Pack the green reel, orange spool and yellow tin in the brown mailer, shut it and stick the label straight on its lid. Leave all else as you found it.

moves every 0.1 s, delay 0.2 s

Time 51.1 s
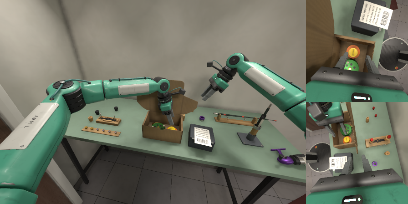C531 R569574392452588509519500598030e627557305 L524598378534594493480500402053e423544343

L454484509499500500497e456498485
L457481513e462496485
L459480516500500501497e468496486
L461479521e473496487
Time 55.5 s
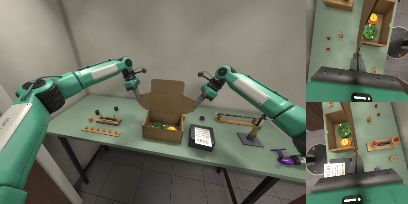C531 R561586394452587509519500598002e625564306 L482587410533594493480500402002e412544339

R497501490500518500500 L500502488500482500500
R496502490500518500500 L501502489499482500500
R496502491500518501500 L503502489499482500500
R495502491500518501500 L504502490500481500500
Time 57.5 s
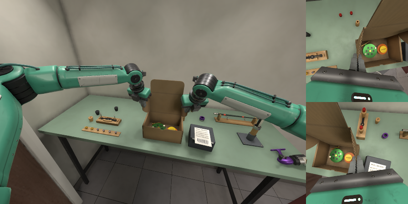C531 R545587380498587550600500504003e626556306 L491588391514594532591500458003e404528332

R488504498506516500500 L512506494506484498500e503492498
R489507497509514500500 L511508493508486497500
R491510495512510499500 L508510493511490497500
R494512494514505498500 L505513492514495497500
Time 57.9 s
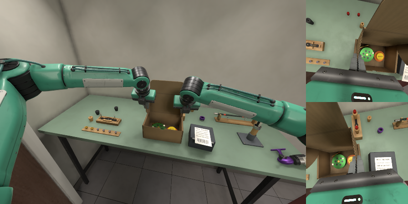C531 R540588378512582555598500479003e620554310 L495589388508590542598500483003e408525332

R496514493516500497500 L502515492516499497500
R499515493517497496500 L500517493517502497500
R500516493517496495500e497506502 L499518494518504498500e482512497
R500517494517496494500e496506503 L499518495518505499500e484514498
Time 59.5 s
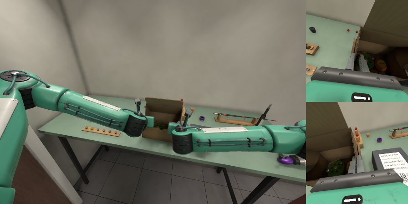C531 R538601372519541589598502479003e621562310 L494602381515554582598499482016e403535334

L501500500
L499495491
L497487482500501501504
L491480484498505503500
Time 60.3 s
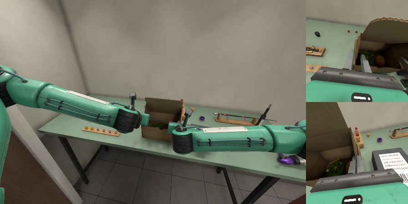C531 R538601372518541589598502479003e621562310 L488591376520559578595506471025e392527325

L489482517494515511505
L492482516494515511500
L495482515495515511505
L498484515495515511500e493495490
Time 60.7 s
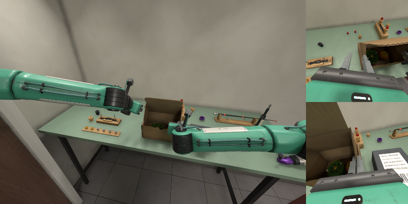C531 R538601372518541589598501479003e621563310 L482582382526569568585517450035e386520316

L501486515495515512505
L504487514495515512500
L508487513495515511505
L511488511494514511500
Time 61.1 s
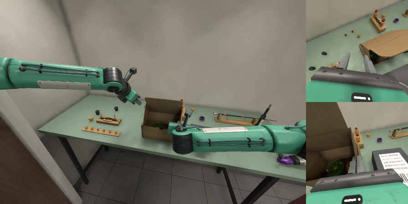C531 R538601372518541589598501479003e621563310 L482575388528578556568525431045e388516315

L513490510494514511505
L516491509495515511500
L518492508495515511505
L521493506495515511500
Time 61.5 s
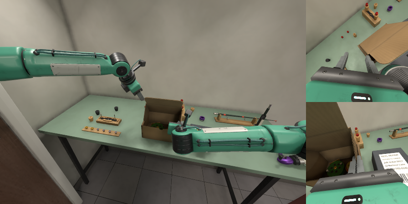C531 R538601372518541589598501479003e621562309 L487569393526587542544528415060e396514320

L524494504495515511505
L527495501495515511500e527494510
L530496499495514511505
L533496497495514511500
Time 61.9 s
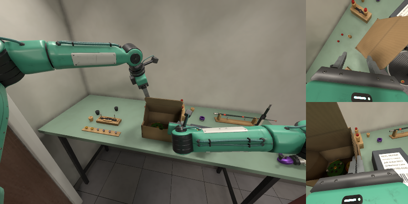C531 R538601372518541589598501479003e621562309 L496567394520593531522526406065e410511326

L535498495495515511505
L538499492495515511500e536497507
L539500490495514510503e538496505
L538500489496512509500e535497503
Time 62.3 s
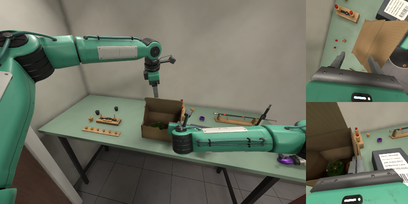C531 R538601372518541589598501479003e621562309 L513565390509598519494519402078e429510331

L532502490497510508500e528499502
L519502494498506505500
hold
hold
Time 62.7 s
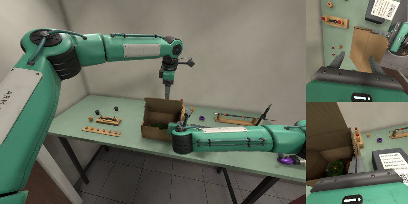C531 R538601372518541589598501479003e620562310 L523565387502599514481514403078e444510333

hold
hold
hold
L498506494
L493511488
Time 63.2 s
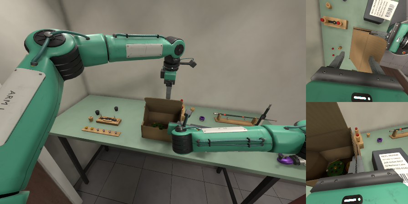C531 R538601372518541589598501479003e620562310 L523565387502599514481514403078e444510333

L493515486
L495519487
L498524489e482501499
L499527492e485503500
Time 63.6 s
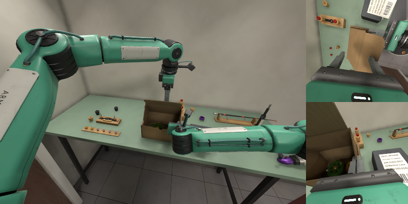C531 R538601372518540590598501480003e621563310 L520570381503599514481514403078e438510333

L500528496e487506502
L500528499e488509504
L501527503e491509504
L502527505499501500486e494510505
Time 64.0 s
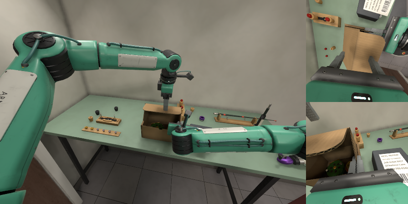C531 R538601372518540590598501480003e620563310 L520579378503599514481514403077e436513334

L503524507495501501500
L503519509494500502478
L503514510501500500500
R501501501501500500511 L503514508508500498500
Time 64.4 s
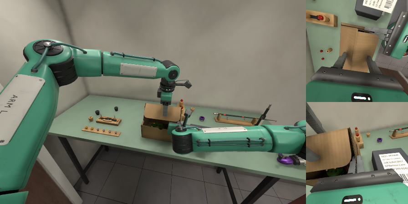C531 R538602372519541589598501479003e621563310 L520587380502600509481509402053e439517337

R501500501 L502510505507500498500
hold
hold
hold
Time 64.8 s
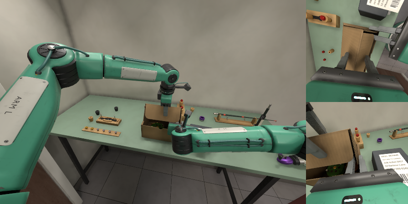C531 R538601372519540590598501479014e621563310 L520590382504599517481517403052e437517337

hold
R500501499
R499497490
R497492479
R497490473499498498500
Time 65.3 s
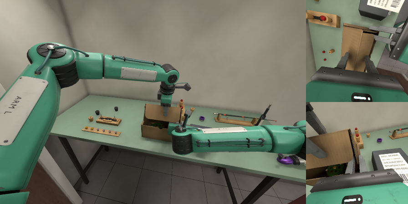C531 R538601372519540590598501479014e620563310 L520590382504599516481517403052e437517337

R499493473498497495503e493488504 L501506502502500500503
R503499481496495490500e495485503 L500510498507500500500
R507505488495494486500e497485502 L499515494512500498500e484488492
R510507491494493485500e499486500 L499517492515500497500
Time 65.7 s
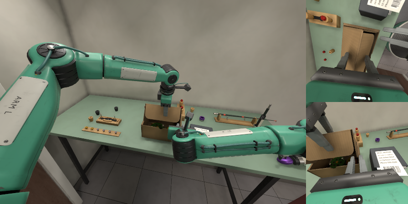C531 R537597360518541590598496483017e621559309 L520590382504598519481519404055e437517336

R510507492494492485504e497485500 L500517493516500497500
R510509492494492484500e499485500 L500517493514500497500
R511507492495492484500e498484500 L500515494509500498507
R510508491494492485500e497485500 L500512493498500500500
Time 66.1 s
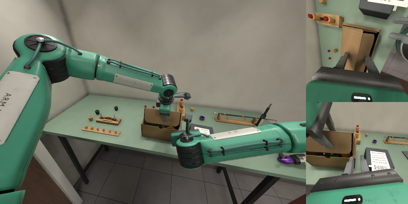C531 R540599356517544588596472495021e624552307 L520596378508591540482541411056e435511333

R510507491494493485503e494484502 L500506494488499503517
R510508492495493485500 L499505492483500504500
R510507492495492485500 L499504491483500504513
R510507491494492484500 L499507488482500504500
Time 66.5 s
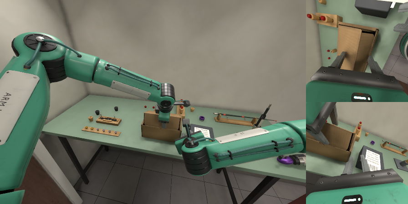C531 R545603351518547587585448510024e625547305 L519600374506594532482533407077e435514335

R510507491494492484504 L499509488483500503500
R510508491494492485500e492484501 L499514491487500502500
R510507492495493485500 L500517496492500502500e496510503
R510507492495493485500 L500517498495500501500e496506502
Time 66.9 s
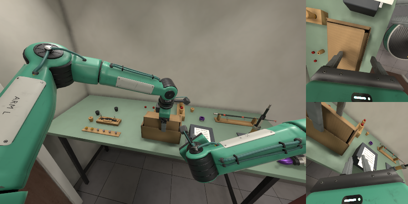C531 R549605347518549585569432525028e626542304 L518603369502599511481511402090e435520337

R510507491494492485504 L501514500
R511507491494492484500 L501510501
R511507491494493484500
R510507492495493485500
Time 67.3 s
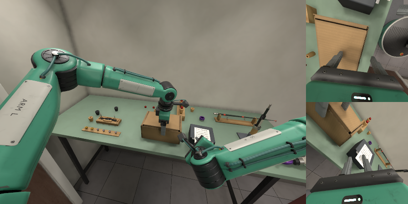C531 R552607344520551584551422536032e626536302 L518608369502600507481507402090e436522339

R510507492495492485503e488485503
R510507492495492485500 L501502501
R509506492495493486500
R506505496497496492500
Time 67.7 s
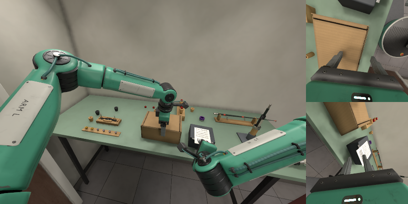C531 R556609340522552582526415546035e624531302 L518608369502600507481507402090e436522339

R503503499498499497500
R502502501
hold
hold
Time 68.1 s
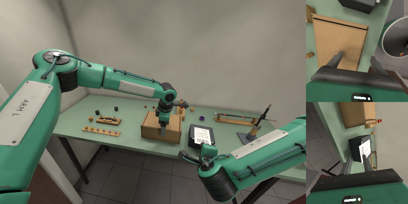C531 R558610338524553581515415551035e623529302 L518608369502600507481507402090e436522339

hold
hold
L500502501
hold
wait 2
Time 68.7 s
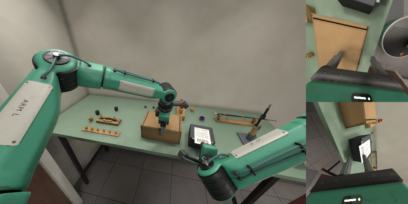C531 R558610338524553581515415551035e623529301 L517608369502600507481507402090e436522339

R506503508 L501492501
R511503515 L501482502500500501481
R512503518e509505496 L503478512499501501500
R510502519e510511497 L504480523498501501460
R509502519e505508499 L504483533497500500473
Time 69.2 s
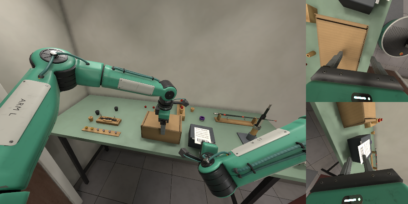C531 R561610343524553581515415551035e627530299 L518601370501600506480507402071e436520338

R506501517500500500465 L503486537497500500466
R503501510 L503488538498501501500e509506503
R502501504 L504488537498501501477e513506503
L505489533498501501500e512507503
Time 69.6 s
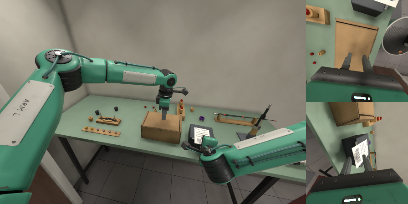C531 R563610349524553581515415551016e630533297 L518595383501600503480503402017e441523339

L504493527e508506502
L502497516499500500500e501501500
Le494499500
hold
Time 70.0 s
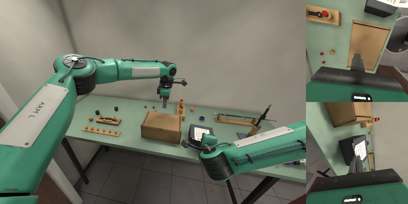C531 R563609349524551582515414549001e630532297 L519590396500600500479500402000e448525340

hold
R501495495
R499482490
R497468485e497474491
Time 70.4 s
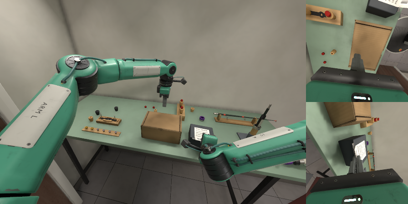C531 R563608349524552582515414549000e631531296 L519590396500600500479500402000e448526340

R495460486e495469489
R489459495501499500500e488469494
R481462507502499500500e479472503
R471472521503499499500e465479517
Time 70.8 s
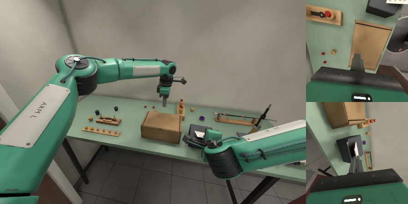C531 R560592344523552582515415550000e631521291 L519590396500600500479500402000e448525341

R464483531504499499500e457487526
R460494536504498499500e452495531
R459500536504498499500e450500532
R459506536505498499500e450506532
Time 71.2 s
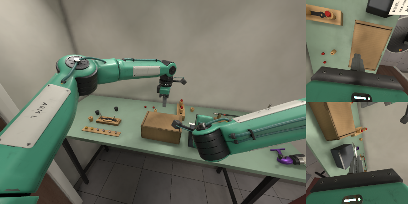C531 R547583353523548585513412546000e617515299 L519590396500600500479500402000e448526340

R459510536505498499500e450511530
R459512535505498499500e450513527
R460512534505498499500e451514524
R467517527502498500500e458515519
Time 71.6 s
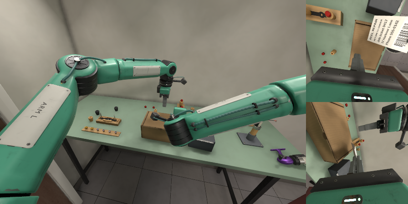C531 R529585368522542588510409541000e599520310 L519590396500600500479500402000e448525340

R475523517
R487528505497499501500
R496530496494499502500
R500528493493499502500
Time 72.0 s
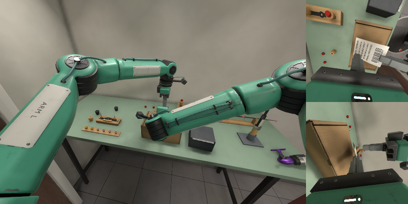C531 R515594377520541589509409540000e587527316 L520590395500600500479500402000e449525340

R500524494493500502500
R500515498
Re491499502 L501502502
hold
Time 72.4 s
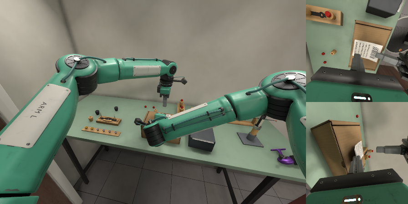C531 R514603375519549585511413548000e588532318 L520590395500600500479500402000e448525340

hold
R501502497499499500500 L501512501
R501502494499498500500 L501522500
R502502496 L501529499
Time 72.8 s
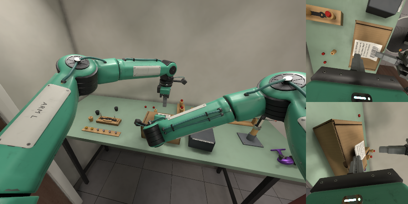C531 R514603375519549585511413548000e587531318 L520591395500600500479500402000e448526340

R502502499500499500500 L501530499501500501500
L501526500e491506502
L501519501e491503501
L501514500e491503501
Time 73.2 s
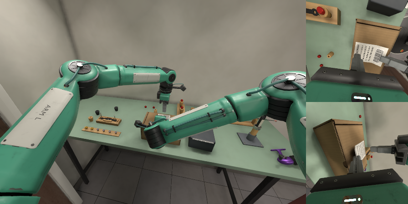C531 R514603373517550585510413549000e588531317 L519602395500600500479500402000e448531342

L501513500e490504501
L501508501e491502501
R502501500500500500514
R501500500
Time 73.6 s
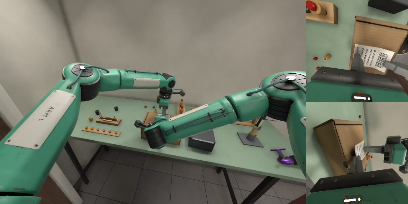C531 R514603373517550585510413549000e588531318 L519607394500600501479501402000e448532342

R501498500
hold
R500499498 L502504502
R498499490501501500500
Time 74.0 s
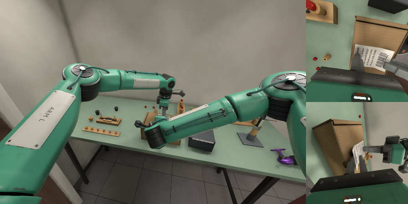C531 R514603373517549585510413548014e588531317 L519607394500600501479500402000e448532343

R495498480503501500500
R494501474505501499500
R496506475506501499500e474500504
R501517484506501499500
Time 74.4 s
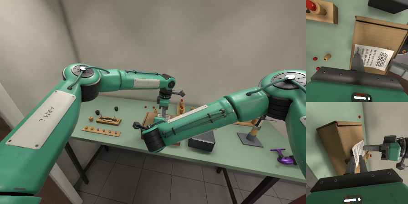C531 R513602367518547587510412546014e585531318 L519607395500600500479500402000e448533343

R507525495506500498500
R508526504504500499500
R506520508
R503511506
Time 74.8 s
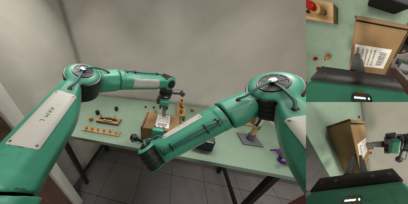C531 R514610361520538591508407537014e581535320 L519607395500600500479500402000e448533343

hold
hold
hold
L501504500
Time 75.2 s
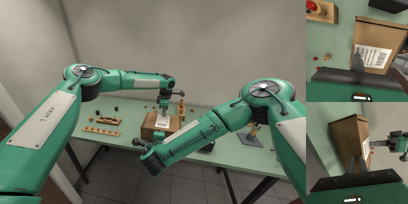C531 R514612362520537591508407536015e580537321 L519607395500600501479501402000e448533343

L500505495
L499505489
L498506485
L497506484
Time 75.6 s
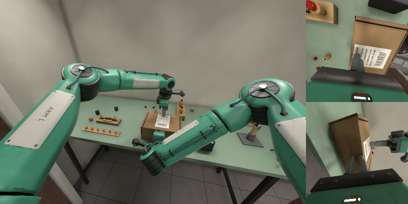C531 R514612362520537591508407536014e580537321 L519607393500600502479501402000e446532343

L497506484
L497506484
L497507484
L497506484498501501500
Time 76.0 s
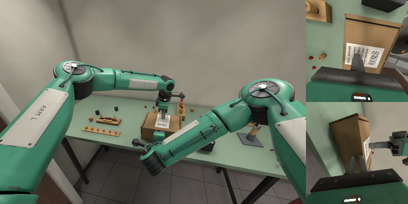C531 R514612362520537591508407536014e580537321 L518607387500600502479502402000e442530342

L498506484
L498507484
L497506484
L497506484
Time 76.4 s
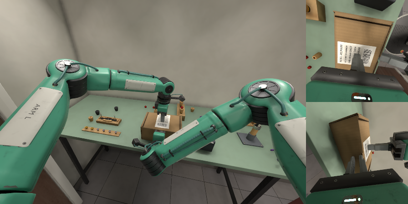C531 R514612362520537591508407536014e580537321 L516608380500600502479502402000e438528341

L497505484
L497506484
L498506484
L498505485
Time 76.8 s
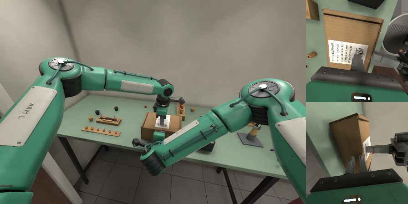C531 R514612362520537591508407537014e580537321 L515608375500600501479501402000e435527340

L499505490
L500505495
hold
hold
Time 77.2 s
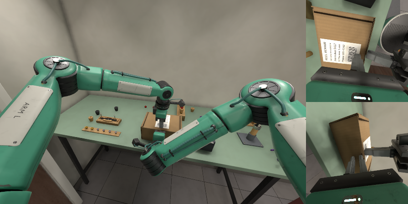C531 R514612362520538591508407537014e580537321 L514608371500600501479501402000e433526340

R506495491500500500505 L500493499
R510489479500500500537e498489497 L499481500499500500527e488489494
R516484471e503484495 L492471503500500500500e481484491
R520482470500500500540e507484494 L484469503500500500540e475485490
